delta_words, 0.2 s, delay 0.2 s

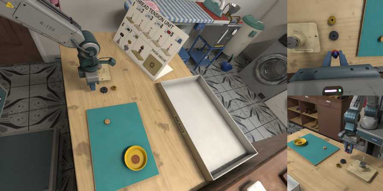R -118 540 395, 1 100 0, 36 0 -93, 24. Camera 598, 19 81 56, 97 -23 0

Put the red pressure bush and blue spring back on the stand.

R up 76 away 37 tipaway 0 close 5
